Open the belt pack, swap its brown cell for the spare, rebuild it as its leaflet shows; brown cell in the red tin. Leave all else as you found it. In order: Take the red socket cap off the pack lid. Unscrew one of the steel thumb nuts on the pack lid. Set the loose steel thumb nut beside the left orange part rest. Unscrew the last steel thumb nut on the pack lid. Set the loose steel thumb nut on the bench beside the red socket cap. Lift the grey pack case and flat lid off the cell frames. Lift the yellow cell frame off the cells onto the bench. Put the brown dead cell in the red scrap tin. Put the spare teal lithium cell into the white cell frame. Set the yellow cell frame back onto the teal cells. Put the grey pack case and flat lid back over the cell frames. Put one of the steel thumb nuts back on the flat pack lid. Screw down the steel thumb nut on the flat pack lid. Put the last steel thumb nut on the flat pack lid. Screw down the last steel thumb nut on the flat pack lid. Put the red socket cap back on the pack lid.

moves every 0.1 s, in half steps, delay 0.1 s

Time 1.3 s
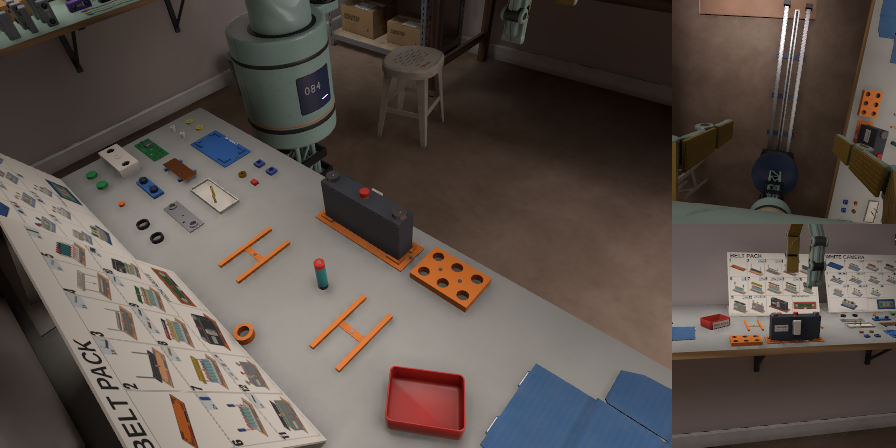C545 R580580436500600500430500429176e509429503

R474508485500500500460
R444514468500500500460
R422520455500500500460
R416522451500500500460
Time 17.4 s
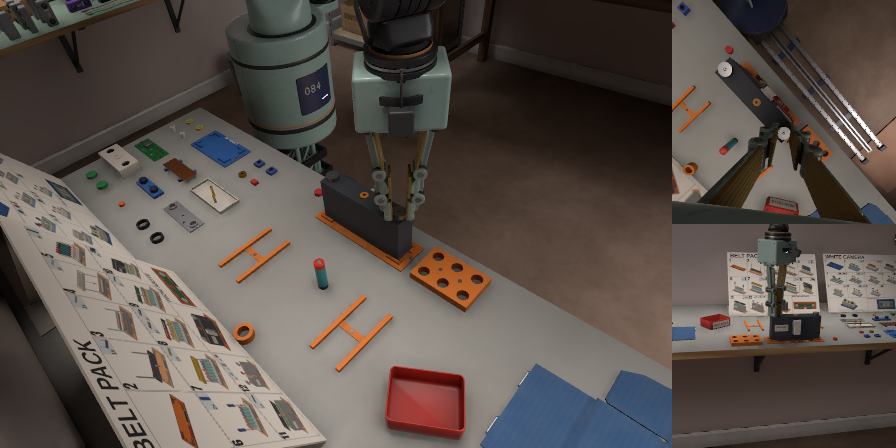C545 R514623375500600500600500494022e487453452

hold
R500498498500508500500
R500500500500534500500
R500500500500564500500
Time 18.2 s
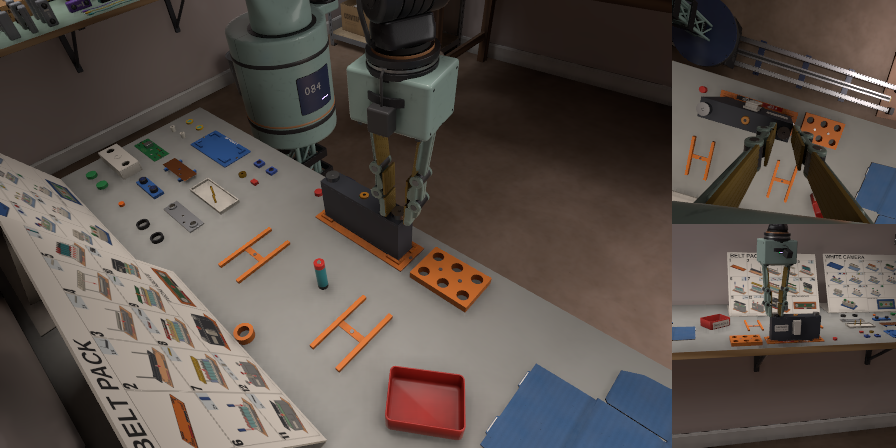C545 R514623375500600500577500436031e488453452

R500500500500578500500
R500500500500578500500
R500500500500580500500
R500500500500580500500
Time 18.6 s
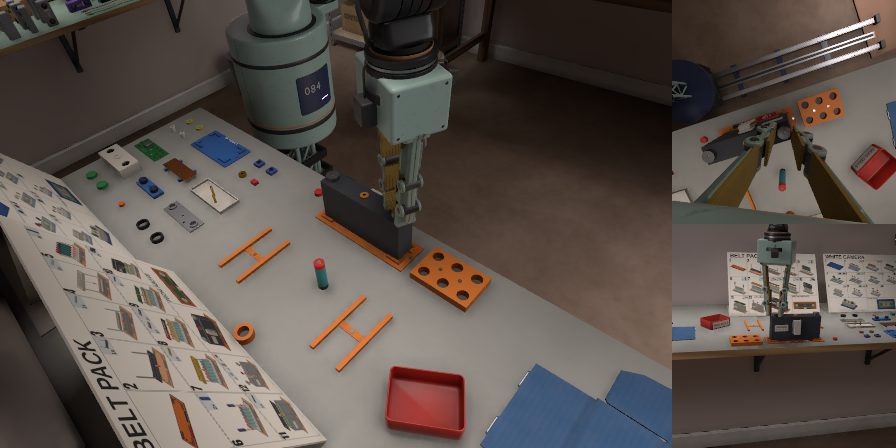C545 R514623375500600500518500402031e488453452

R500500500500578500500
R500500500500578500500
R500500500500580500500
R500500500500580500500
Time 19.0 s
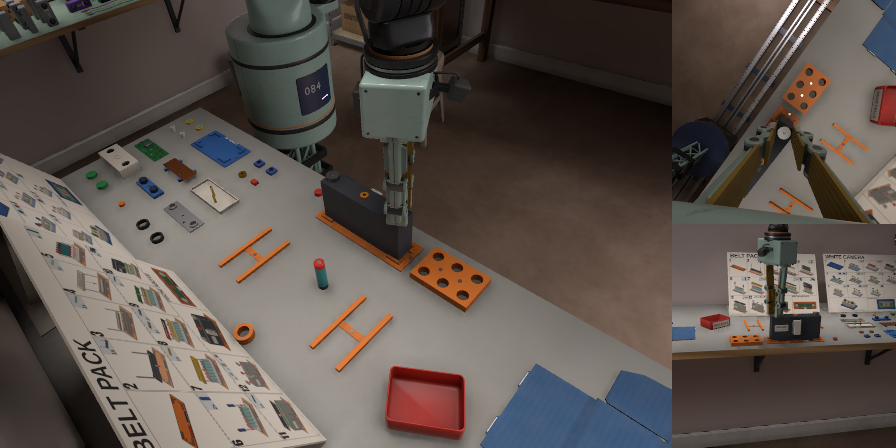C545 R514623375500600500458500409031e487453452

R500500500500578500500
R500500500500578500500
R500500500500580500500
R500500500500580500500
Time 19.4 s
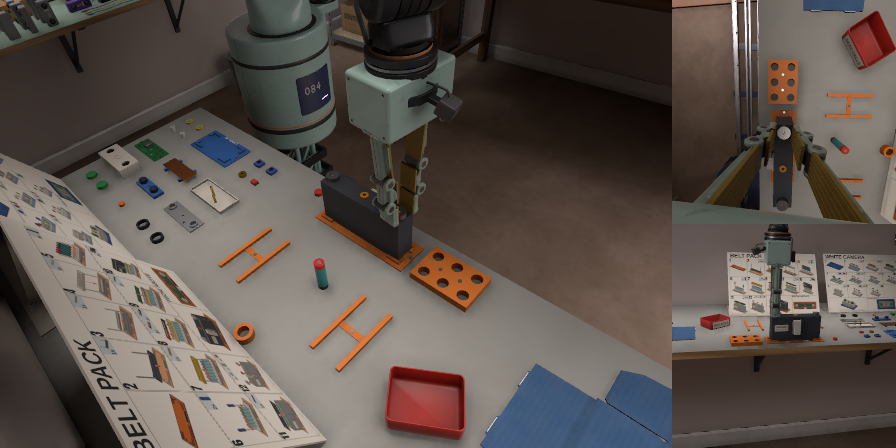C545 R514623375500600500418500443031e487453452

R500500500500578500500
R500500500500578500500
R500500500500578500500
R500500500500578500500
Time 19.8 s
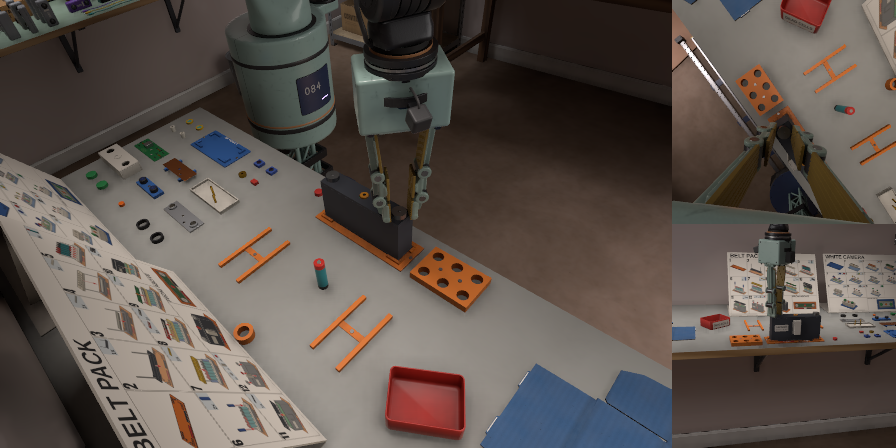C545 R514623375500600500400500501031e487453452

R500500500500580500500
R500500500500580500500
R500500500500578500500
R500500500500578500500
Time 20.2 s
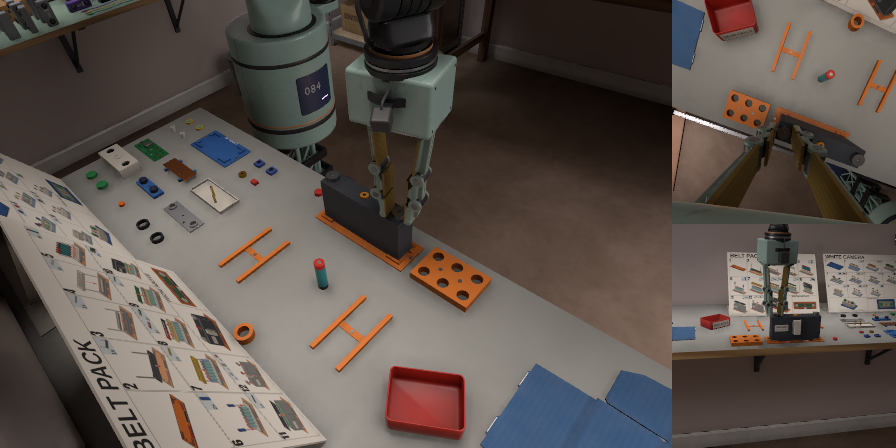C545 R514623375500600500424500565031e488453452

R500500500500580500500
R500500500500580500500
R500500500500578500500
R500500500500578500500
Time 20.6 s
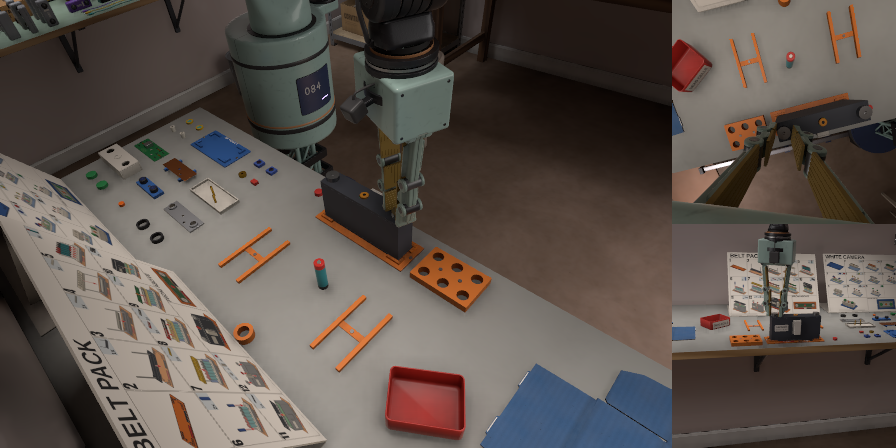C545 R514623375500600500468500595031e488453452

R500500500500580500500
R500500500500580500500
R500500500500578500500
R500500500500578500500
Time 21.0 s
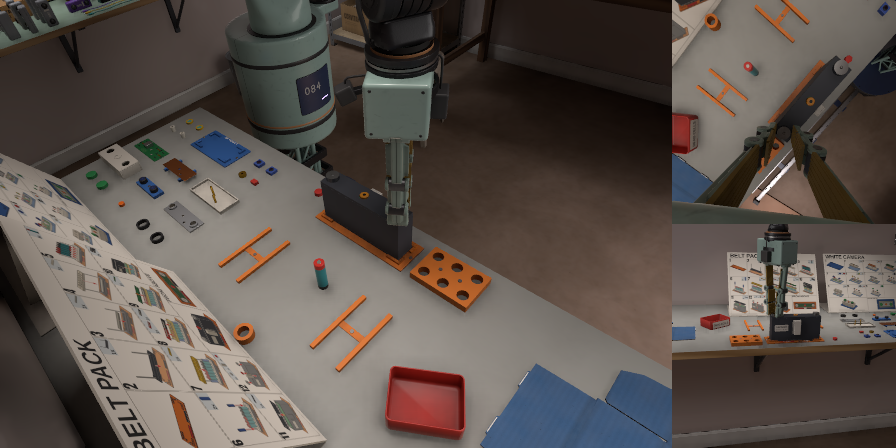C545 R514623375500600500528500596031e488453452

R500500500500576500500
R500500500500560500500
R500500500500538500500
R500500500500518500500
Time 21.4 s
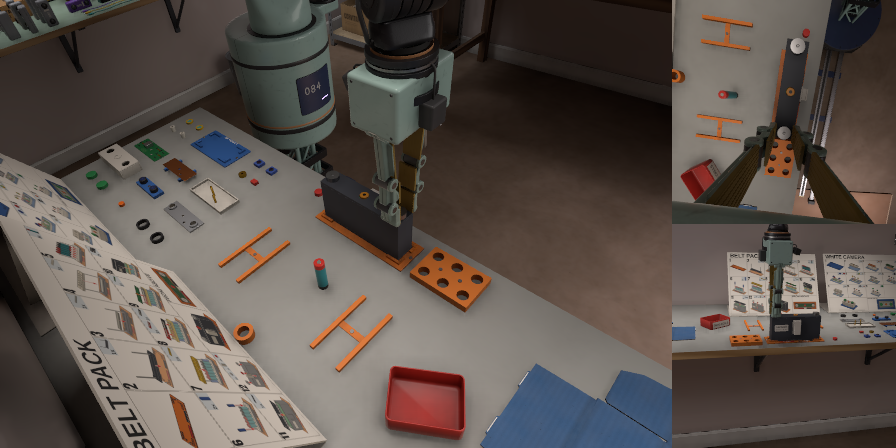C545 R514623375500600500571500570031e488453452

hold
hold
R500500500500498500486
hold
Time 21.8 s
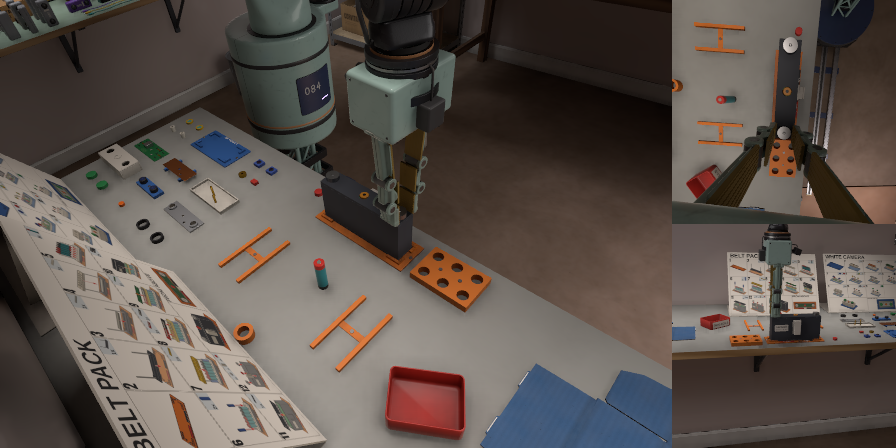C545 R514623375500600500574500567031e488453452

hold
hold
hold
hold
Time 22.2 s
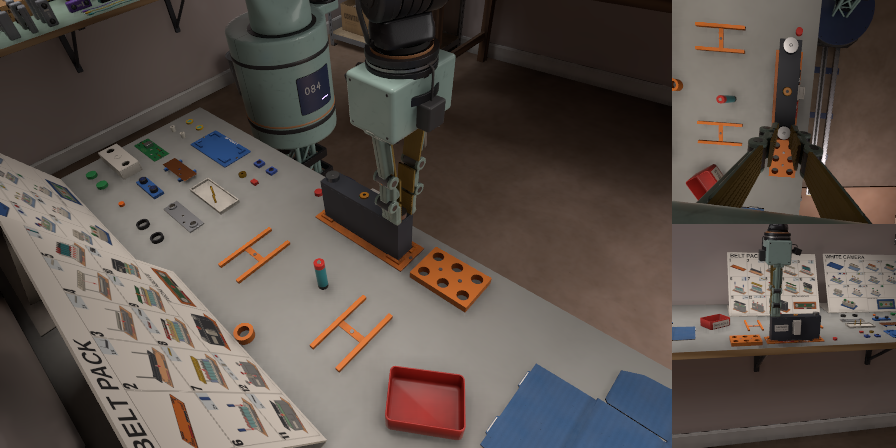C545 R514623375500600500574500567022e488453452

R500500500500500500493
R500500500500500500504
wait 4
R500500500500466500500
R500500500500432500500
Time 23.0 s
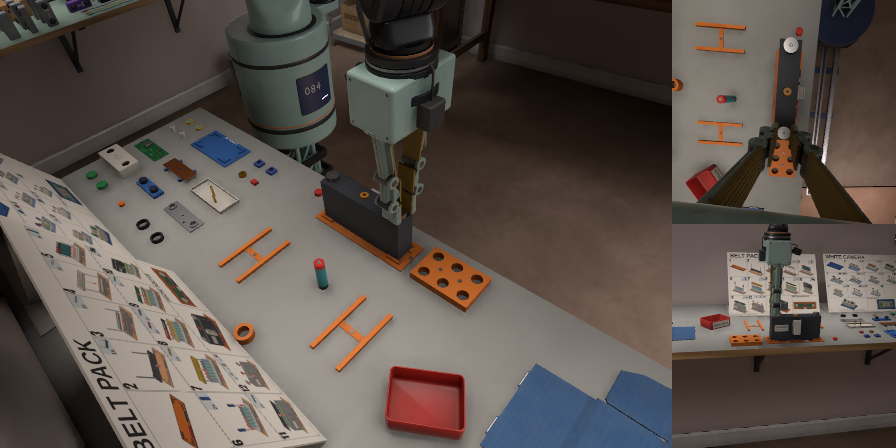C545 R514623375500600500572500570022e488453452

R500500500500422500500
R500500500500422500500
R500500500500420500500
R500500500500420500500
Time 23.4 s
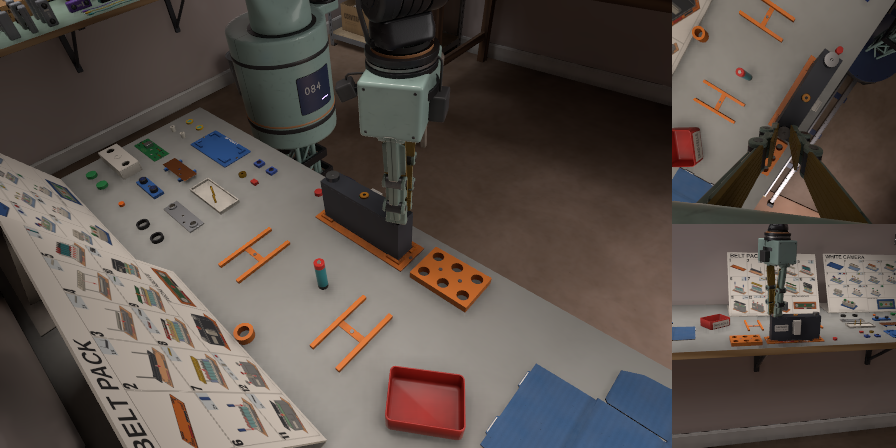C545 R514623375500600500527500596022e488453452

R500500500500420500500
R500500500500422500500
R500500500500422500500
R500500500500420500500
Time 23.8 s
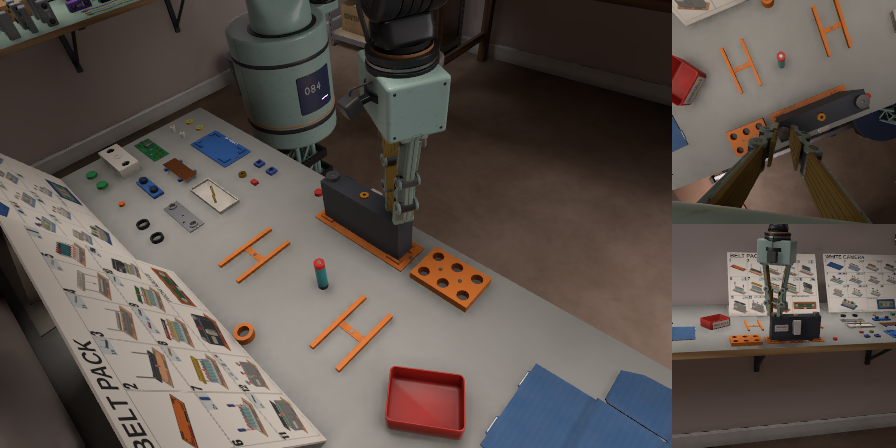C545 R514623375500600500466500594022e488453452

R500500500500420500500
R500500500500422500500
R500500500500422500500
R500500500500420500500
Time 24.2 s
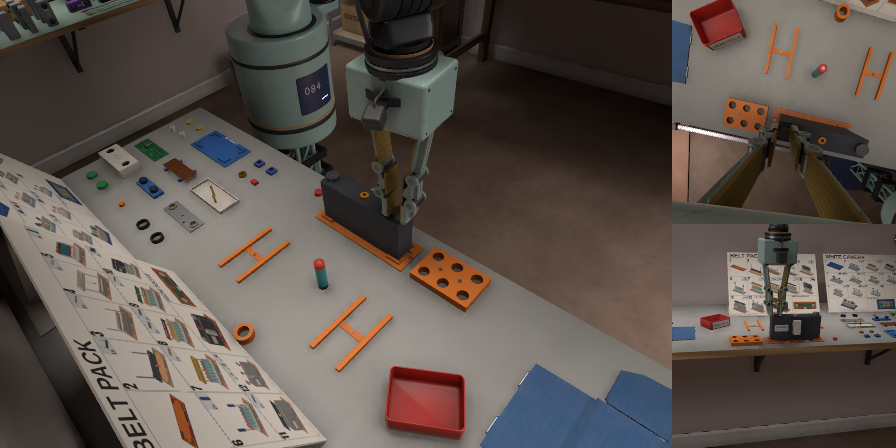C545 R514623375500600500418500558022e488453452

R500500500500420500500
R500500500500422500500
R500500500500422500500
R500500500500420500500
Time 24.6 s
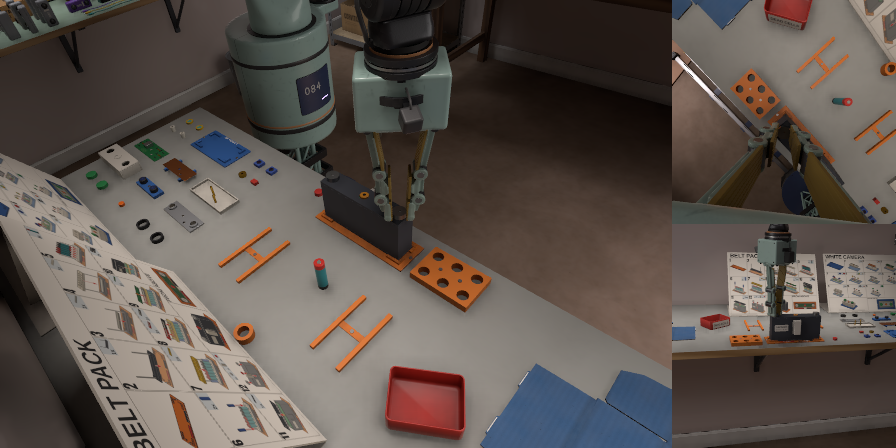C545 R514623375500600500400500500022e487453452

R500500500500420500500
R500500500500422500500
R500500500500422502500
R500500500500420502500
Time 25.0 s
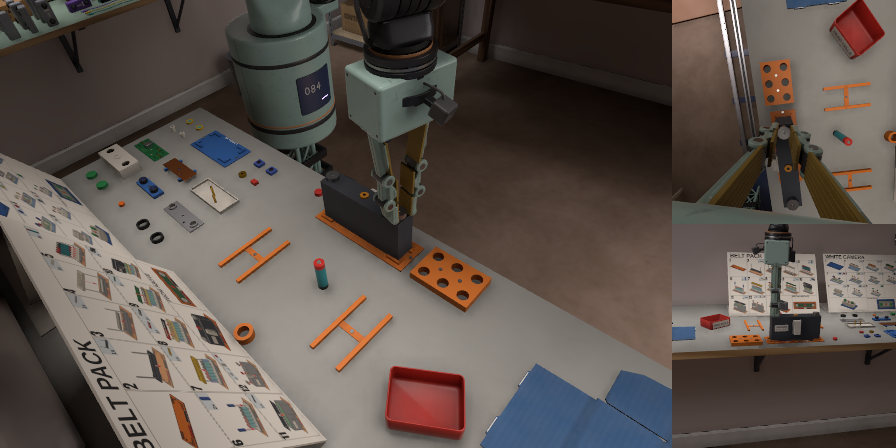C545 R514623375500600500423500436022e488453452

R500500500500420500500
R500500500500420500500
R500500500500422500500
R500500500500422500500
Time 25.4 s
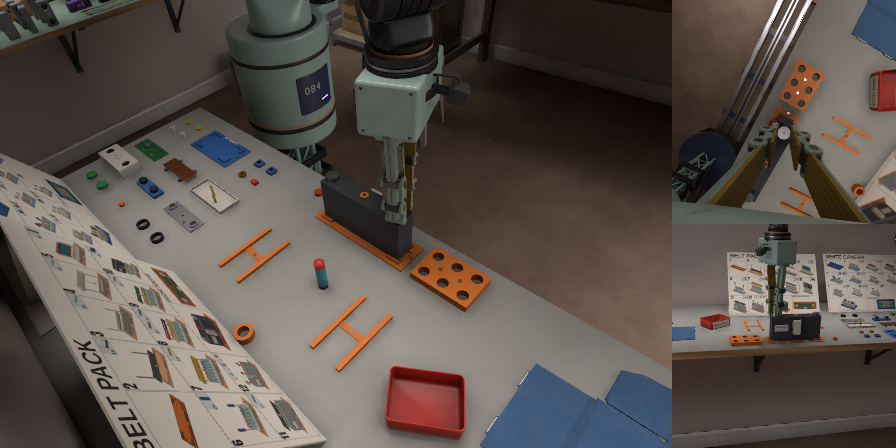C545 R514623375500600500474500403022e488453452

R500500500500420500500
R500500500500420500500
R500500500500422500500
R500500500500422500500
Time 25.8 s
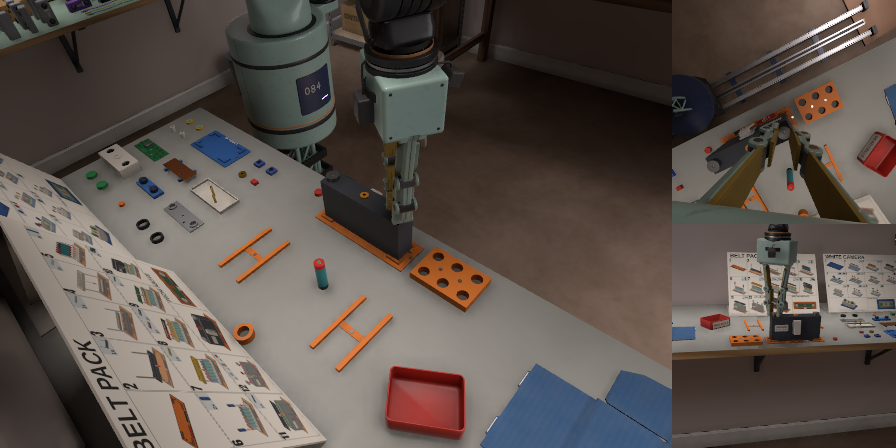C545 R514623375500600500535500406022e488453452

R500500500500420500500
R500500500500420500500
R500500500500422500500
R500500500500422500500
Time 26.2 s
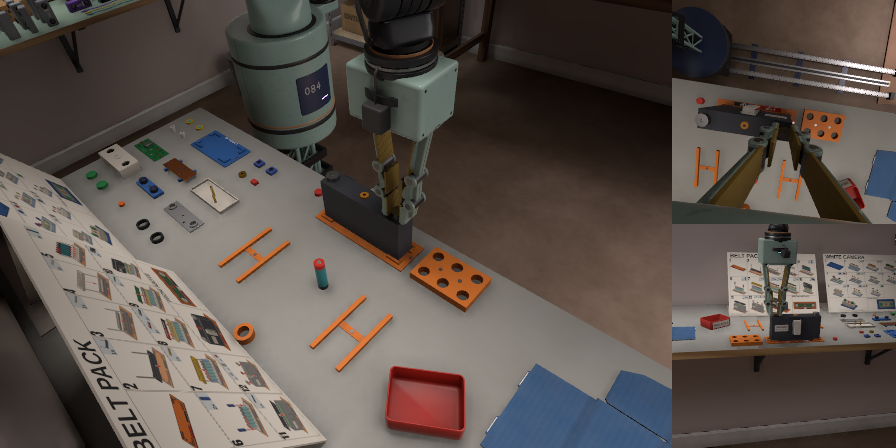C545 R514623375500600500578500437022e488453452

R500500500500422500500
R500500500500440500500
R500500500500464500510
R500500500500482500509
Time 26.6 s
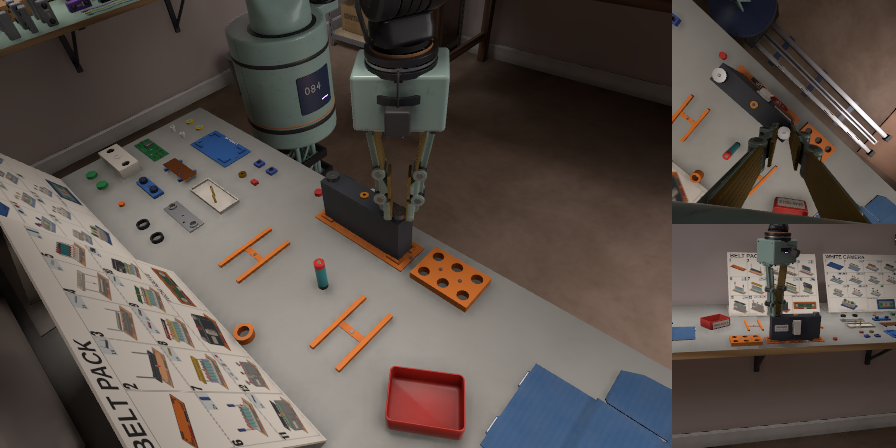C545 R514623375500600500600500490022e487453452

hold
hold
R500500500500504500500
R500500500500532500500
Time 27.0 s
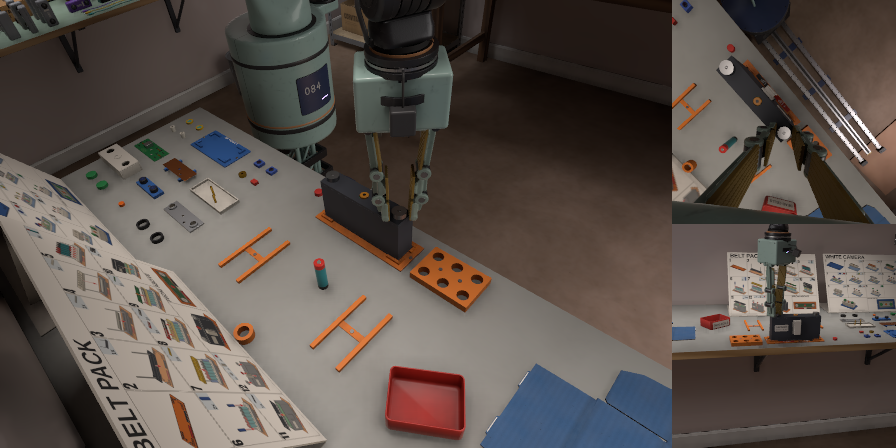C545 R514623375500600500600500495031e487453452

R500500500500564500500
R500500500500578500500
R500500500500580500500
R500500500500578500500
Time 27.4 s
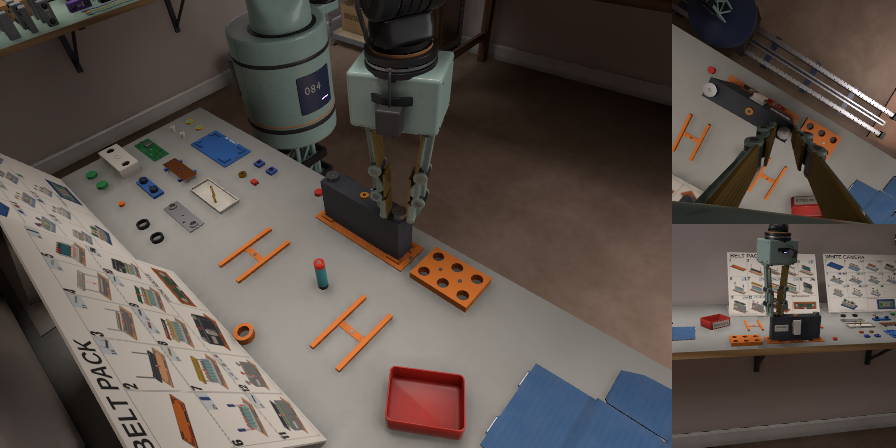C545 R514623375500600500590500456031e487453452

R500500500500578500500
R500500500500580500500
R500500500500580500500
R500500500500578500500
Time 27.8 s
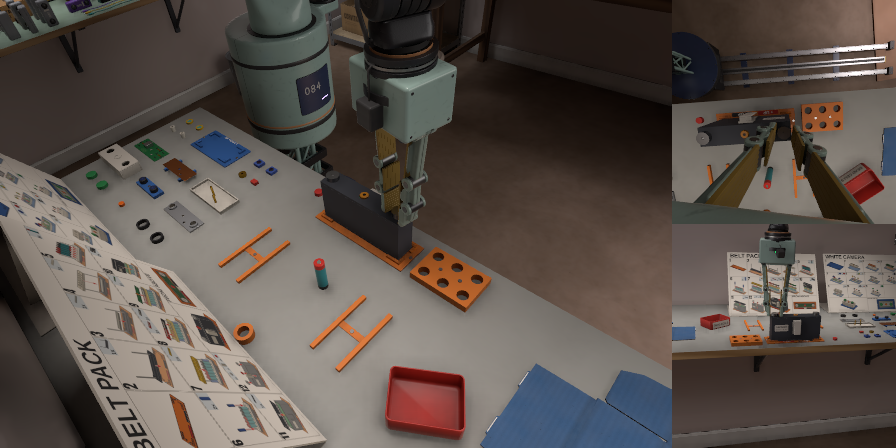C545 R514623375500600500541500409031e487453452

R500500500500578500500
R500500500500580500500
R500500500500580500500
R500500500500578500500
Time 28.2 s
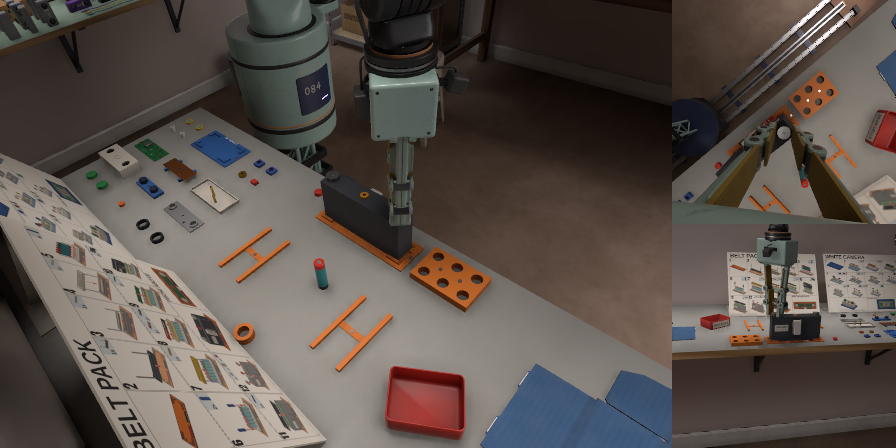C545 R514623375500600500481500402031e487453452

R500500500500578500500
R500500500500578500500
R500500500500578500500
R500500500500580500500
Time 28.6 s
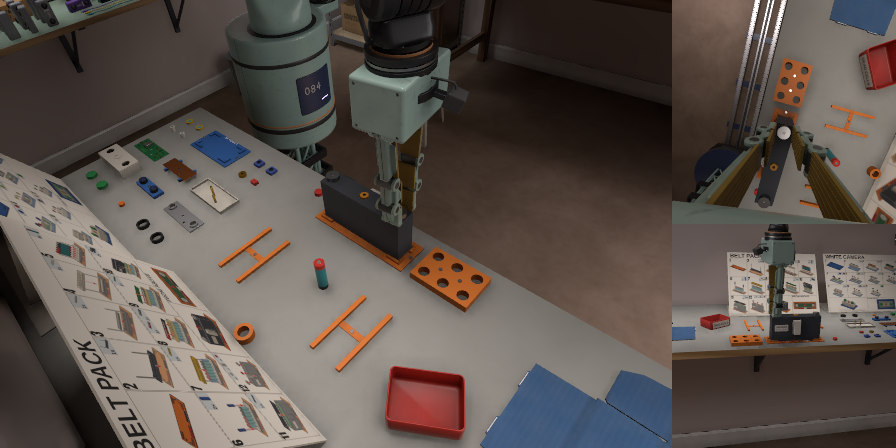C545 R514623375500600500434500425031e488453452

R500500500500580500500
R500500500500578500500
R500500500500578500500
R500500500500580500500
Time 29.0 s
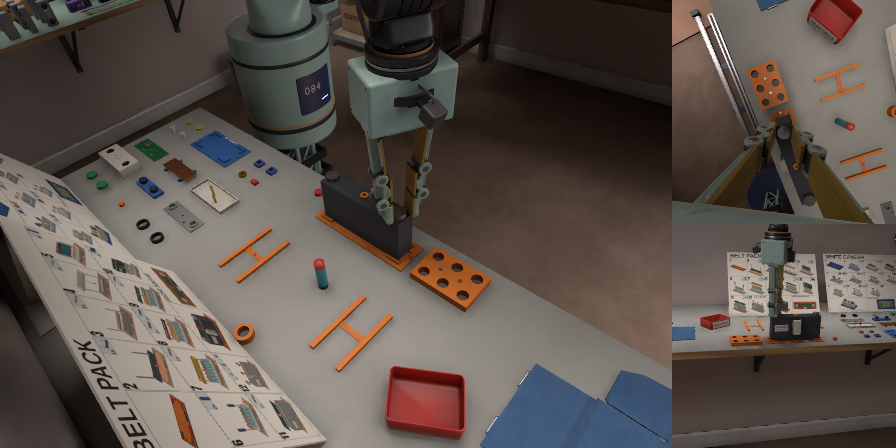C545 R514623375500600500401500484031e488453452

R500500500500580500500
R500500500500578500500
R500500500500578500500
R500500500500580500500
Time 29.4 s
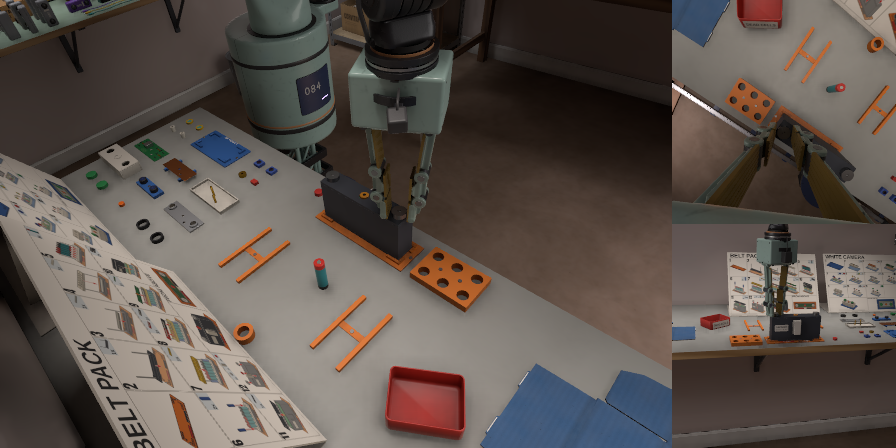C545 R514623375500600500407500537031e488453452

R500500500500580500500
R500500500500578500500
R500500500500578500500
R500500500500578500500
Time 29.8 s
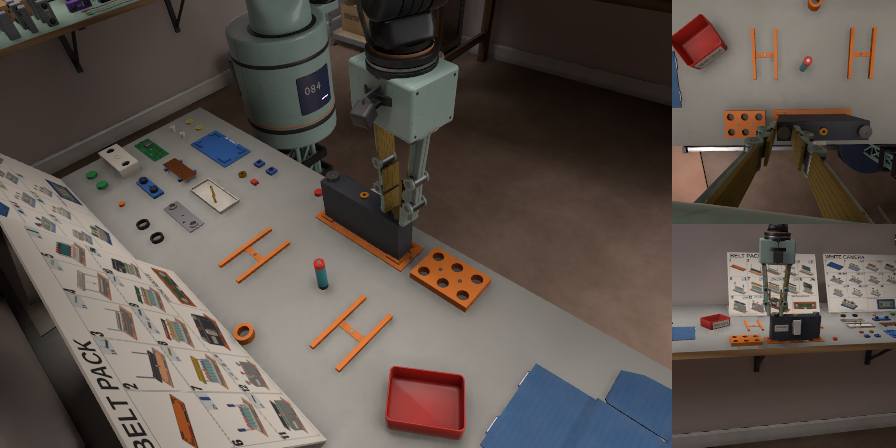C545 R514623375500600500452500588031e488453452

R500502500500580500500
R500502500500580500500
R500500500500578500500
R500498500498578500500
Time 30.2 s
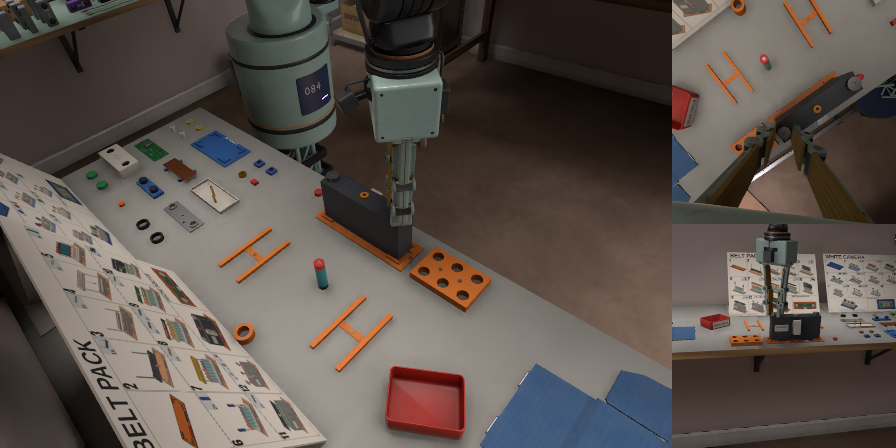C545 R514623374500600500512500599031e488453452

R500500500498580500500
R500500500500578500500
R500500500500560500500
R500500500500538500500
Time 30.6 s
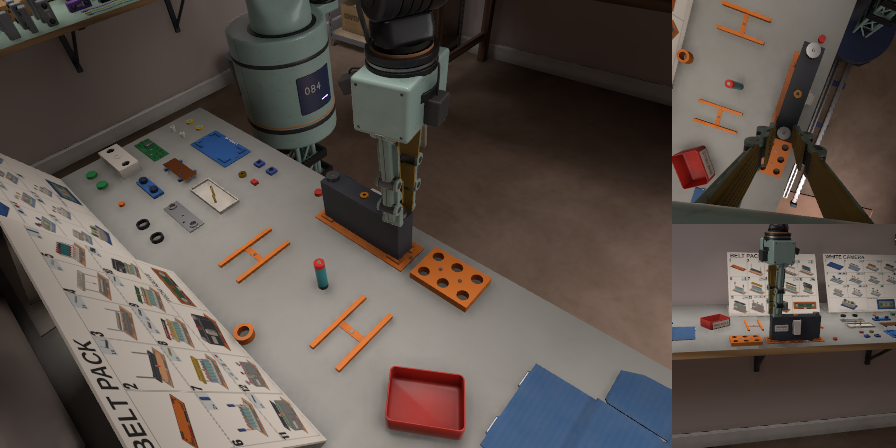C545 R514623375500600500561500580031e488453452

R500500500500520500500
hold
hold
R500500500500498500486
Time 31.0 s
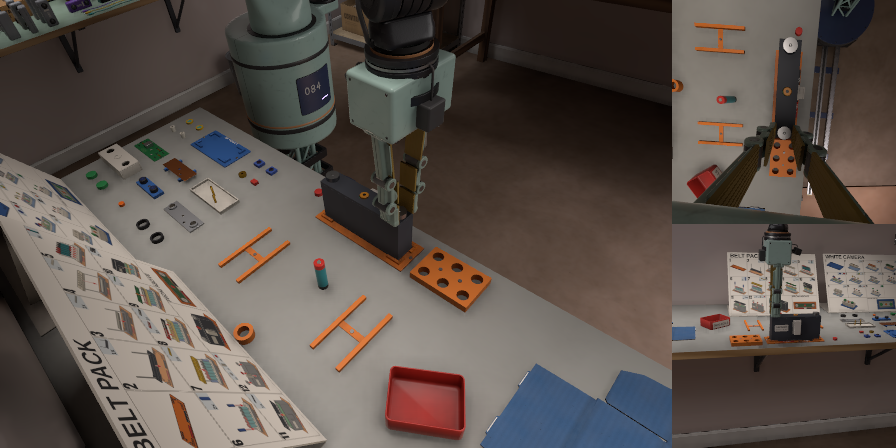C545 R514623374500600500575500566031e488453452

hold
hold
R500498500
hold
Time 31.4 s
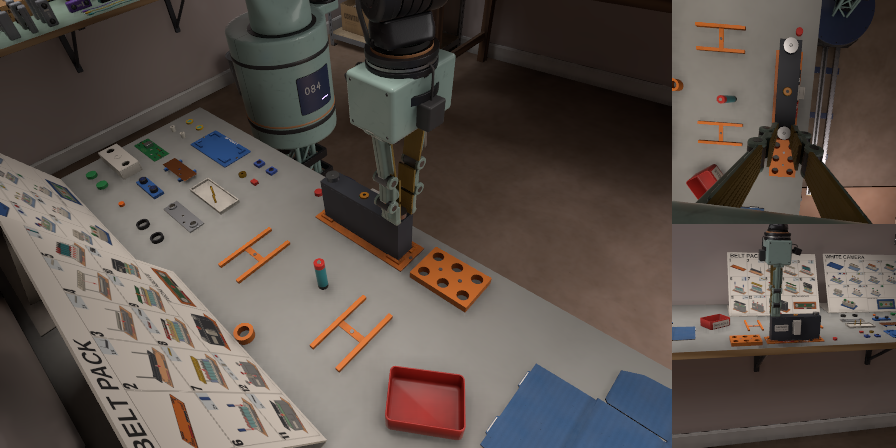C545 R514623374500600500574500567023e488453452

hold
R500498500500500500493
R500498500500500500504
hold
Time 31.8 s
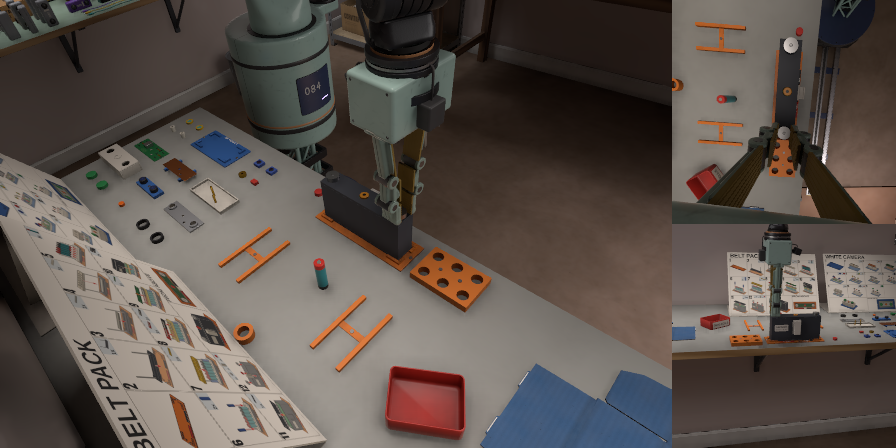C545 R514623375500600500574500567022e488453452

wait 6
R500496500
hold
hold
R500498500500466500500
R500498500500432500500
R500498500500422500500
R500496500500422500500
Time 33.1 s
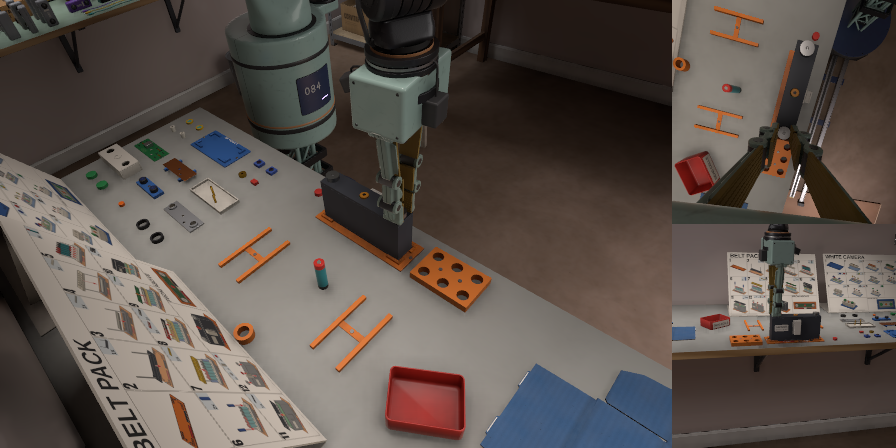C545 R514623375500600500548500588022e488453452

R500496500500420500500
R500498500502420500500
R500498500502422500500
R500498500500422500500
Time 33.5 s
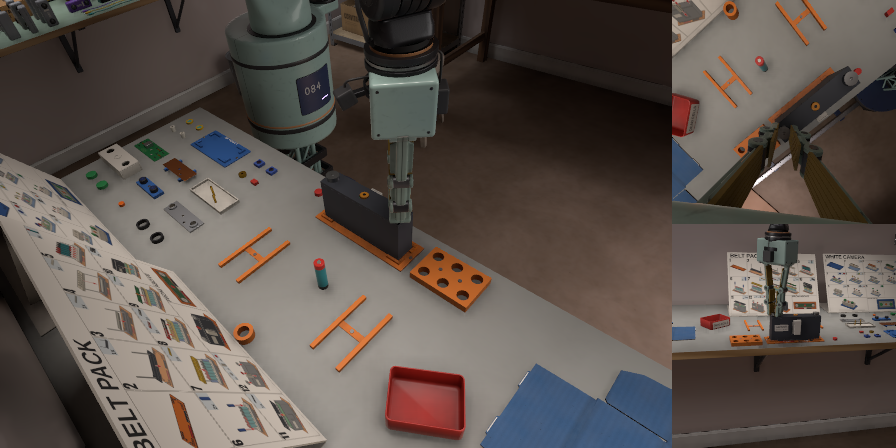C545 R514623375500600500496500600022e488453452

R500496500500420500500
R500498500500420500500
R500498500500420500500
R500498500500422500500
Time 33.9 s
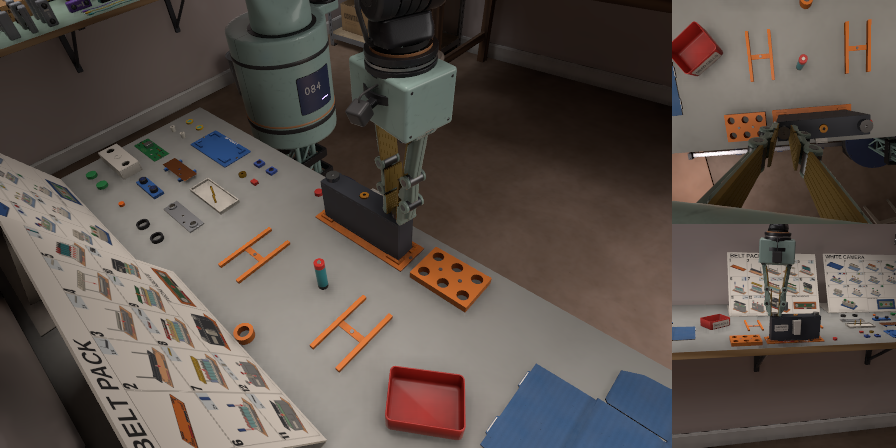C545 R514623374500600500433500575022e487453452

R500498500500422500500
R500498500500420500500
R500496500500420500500
R500498500500422502500
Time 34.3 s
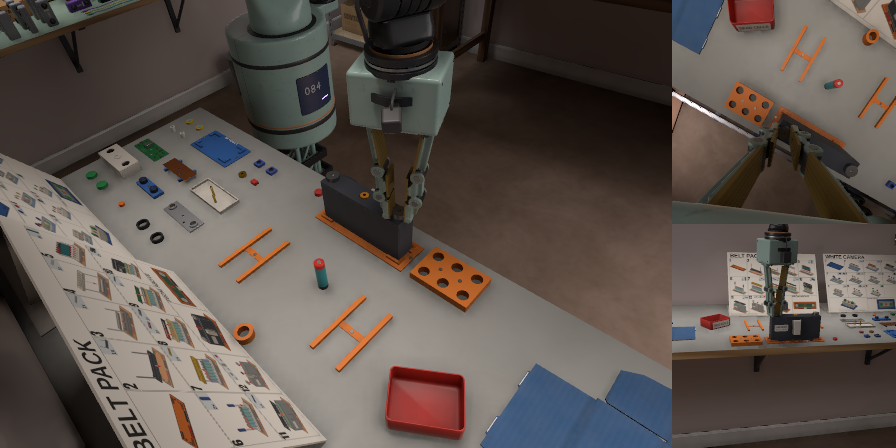C545 R514623374500600500403500522022e487453452

R500498500500422502500
R500498500500420500500
R498498500500420500500
R500498500500422500500
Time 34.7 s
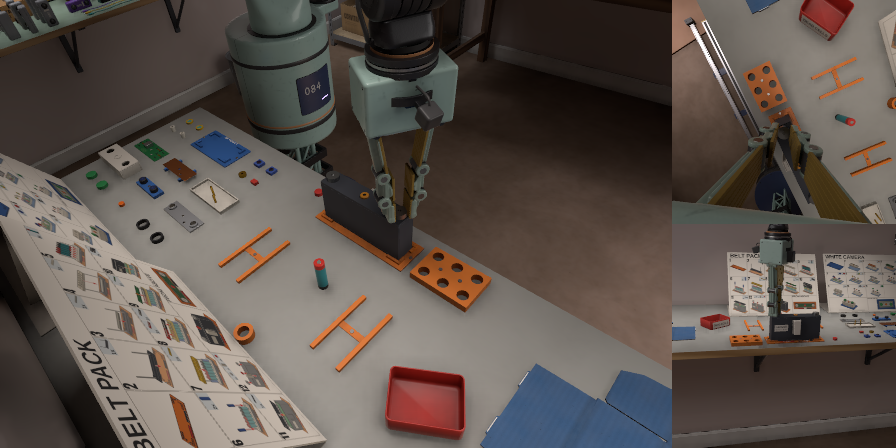C545 R514623374500600500405500470022e487453452

R500498502500420500500
R500498502500420500500
R500498500500422500500
R498498500500422500500
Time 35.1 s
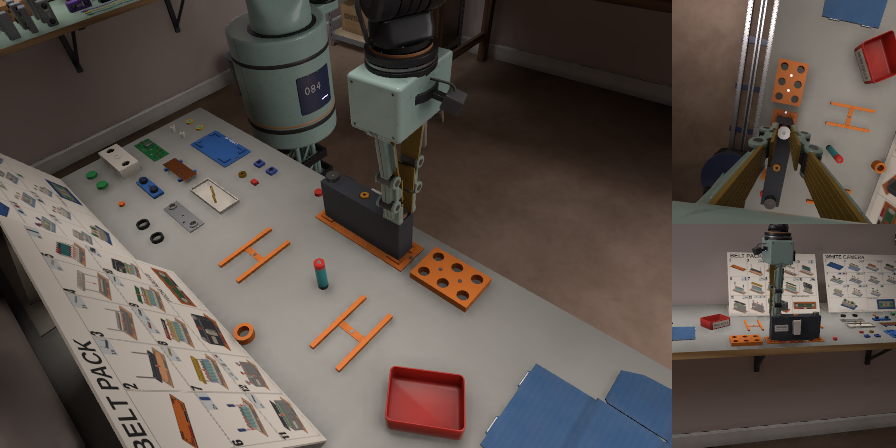C545 R514623375500600500440500420022e487453452

R498498500500420500500
R500498500500420500500
R500498500500422500500
R500498500500422500500
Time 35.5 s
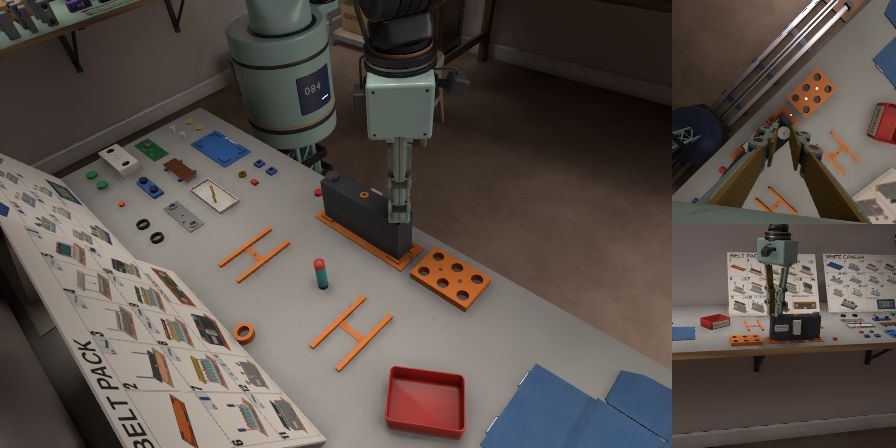C545 R514623375500600500497500400022e487453452

R500498500500420500500
R500498500500420500500
R500498500500422500500
R500498500500422500500
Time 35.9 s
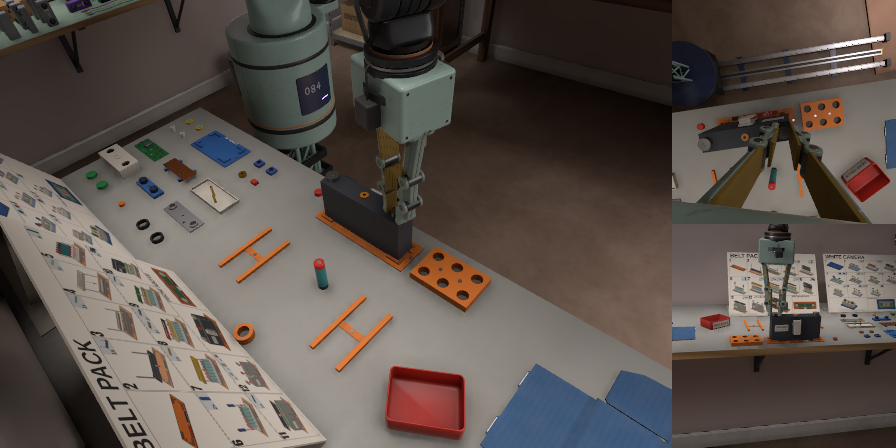C545 R514623375500600500561500421022e487453452

R500498500500420500500
R500498500500420500500
R500498500500424500500
R500498500500442500500
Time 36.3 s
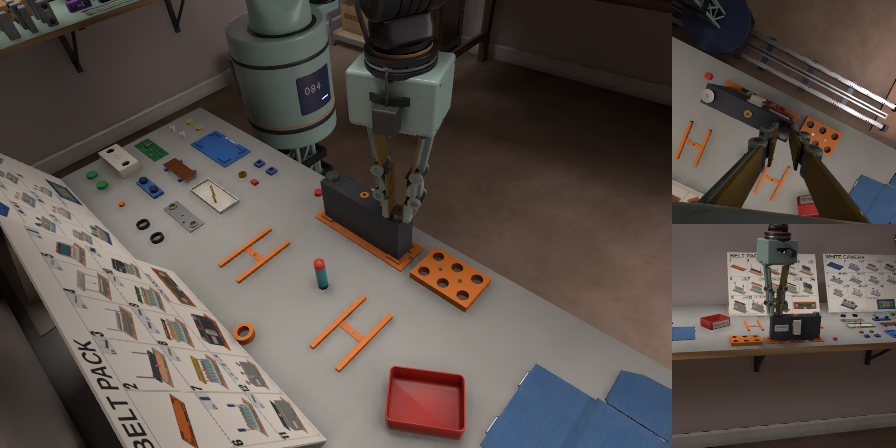C545 R514623375500600500596500470022e487453452

R500498500500462500510
R500498500500482500509
hold
R500498500500500500500
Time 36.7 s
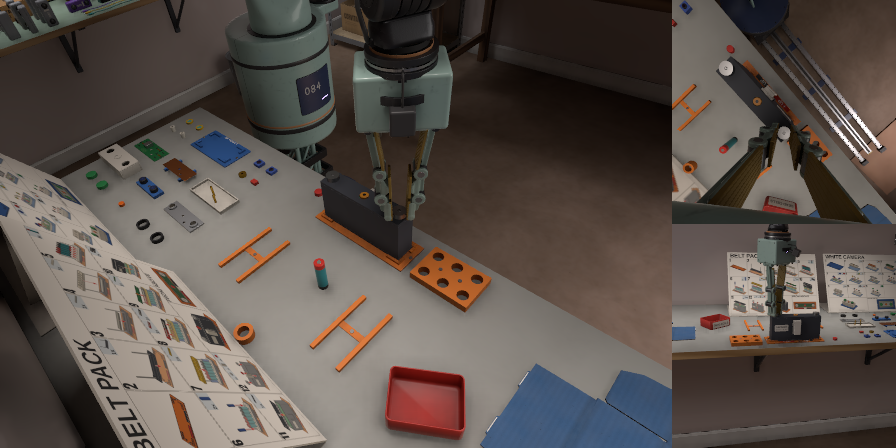C545 R514623375500600500600500495025e487453452

R500500500500504500500
R500500500500530500500
R500500500500562500500
R500500500500578500500
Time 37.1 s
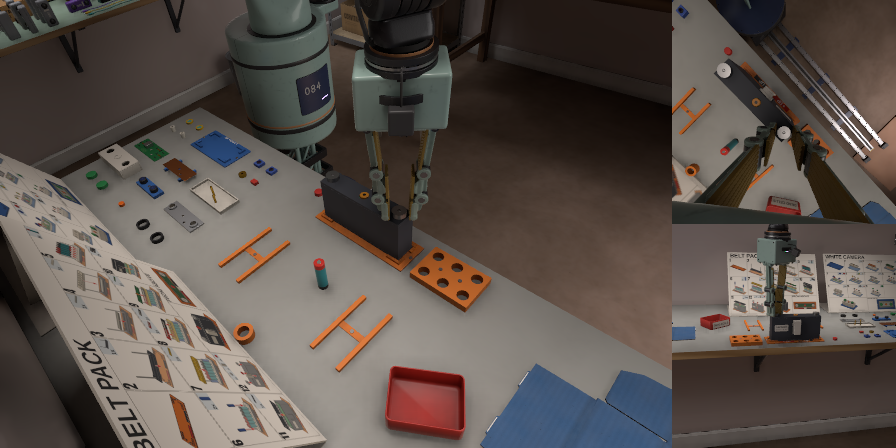C545 R514622374500600500598500479031e487453452

R500500500500580500500
R500500500500580500500
R500500500500580500500
R500500500500578500500
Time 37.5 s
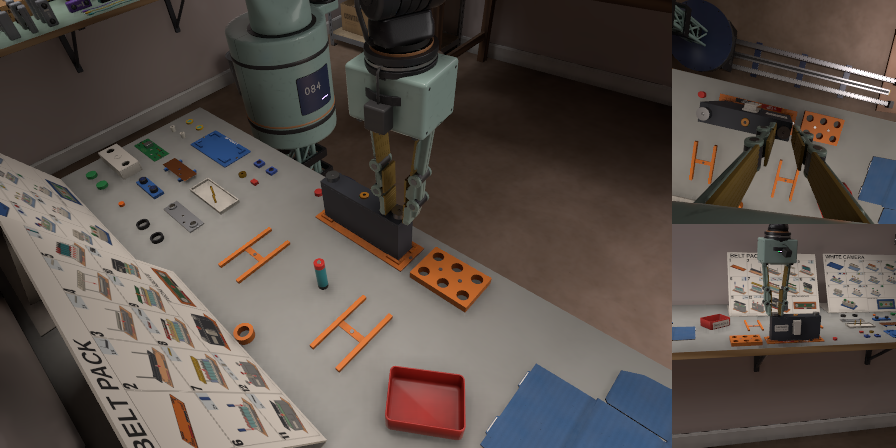C545 R514622374500600500567500426031e487453452

R500500500500578500500
R500500500500580500500
R500500500500580500500
R500500500500578500500
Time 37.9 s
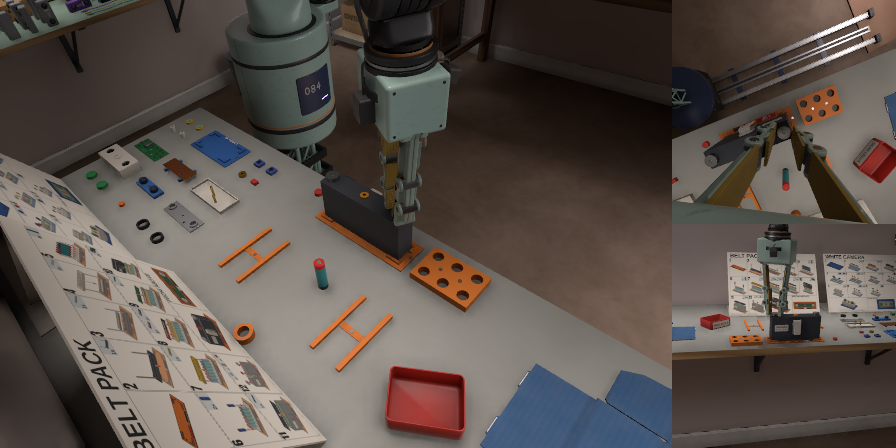C545 R514622374500600500520500402031e487453452

R500500500500578500500
R500500500500578500500
R500500500500580500500
R500500500500580500500
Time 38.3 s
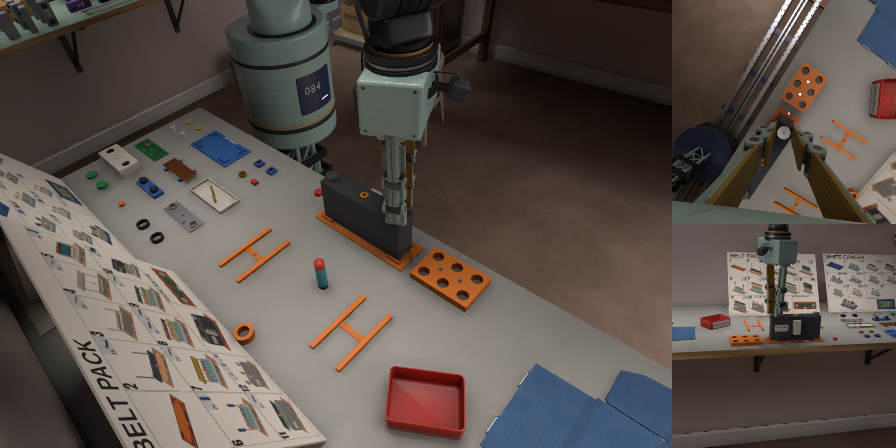C545 R514622375500600500453500412031e487453452

R500500500500578500500
R500500500500578500500
R500500500500578500500
R500500500500580500500
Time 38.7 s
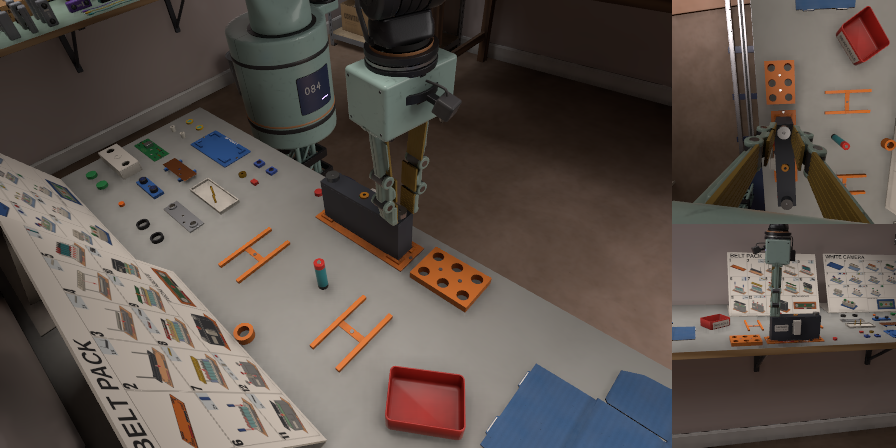C545 R514622375500600500414500449031e487453452

R500500500500580500500
R500500500500578500500
R500500500500578500500
R500500500500580500500
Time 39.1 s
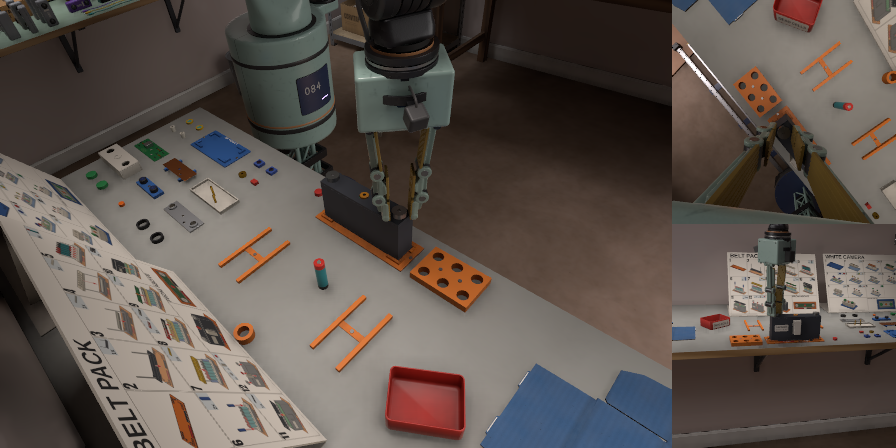C545 R514622375500600500400500507031e488453452

R500500500500580500500
R500500500500578500500
R500500500500578500500
R500500500500580500500
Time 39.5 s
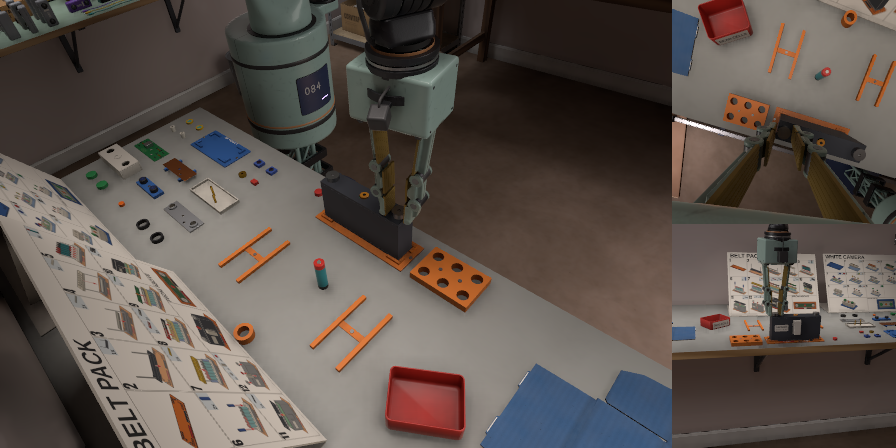C545 R514622375500600500423500564031e488453452

R500500500500580500500
R500500500500578500500
R500500500500578500500
R500500500500578500500
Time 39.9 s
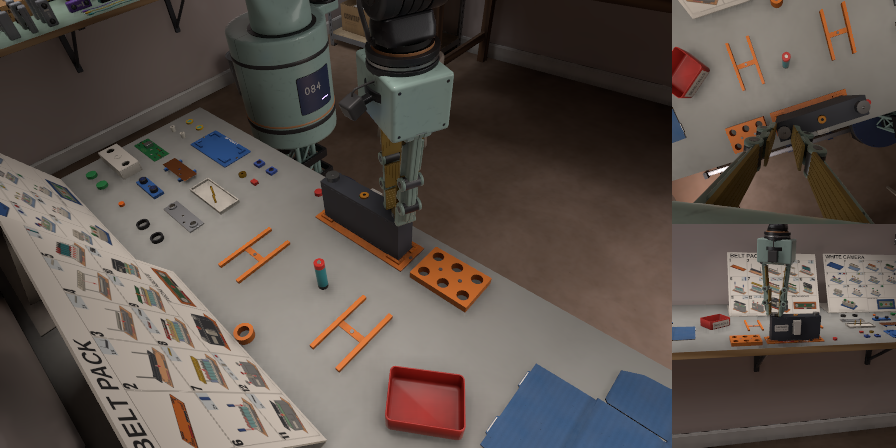C545 R514622374500600500474500596031e488453452

R500500500500580500500
R500500500500580500500
R500500502500578500500
R500500502498576500500
